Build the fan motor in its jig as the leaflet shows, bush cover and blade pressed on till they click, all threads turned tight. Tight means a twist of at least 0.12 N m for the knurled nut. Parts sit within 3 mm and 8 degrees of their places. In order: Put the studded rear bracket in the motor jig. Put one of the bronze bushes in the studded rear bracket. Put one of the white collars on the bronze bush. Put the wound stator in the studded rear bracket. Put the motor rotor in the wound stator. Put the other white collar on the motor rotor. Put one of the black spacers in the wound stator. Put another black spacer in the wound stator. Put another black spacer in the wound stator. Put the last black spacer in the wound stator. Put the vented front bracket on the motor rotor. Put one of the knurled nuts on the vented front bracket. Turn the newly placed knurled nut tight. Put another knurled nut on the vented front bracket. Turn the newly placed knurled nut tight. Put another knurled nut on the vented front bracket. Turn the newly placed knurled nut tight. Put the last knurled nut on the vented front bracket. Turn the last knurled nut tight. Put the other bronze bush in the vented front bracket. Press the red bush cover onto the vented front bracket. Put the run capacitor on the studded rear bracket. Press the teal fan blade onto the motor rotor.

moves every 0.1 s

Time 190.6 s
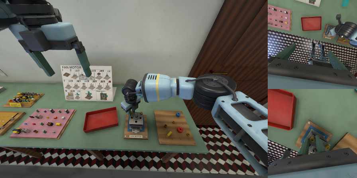C542 R493628334500600501574500568023e562552305 L447540310499600500600501497110e383520285 E502542

hold
hold
R500500500500500500494
R500500500500513500500e499497501
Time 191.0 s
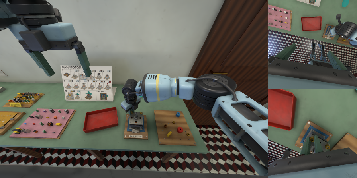C542 R493628334500600501574500568014e562552305 L447540310499600500600501497110e383520285 E502542

R500500500500535500500
R500500500500551500504
R500500500500555500500
R500500500501555500500
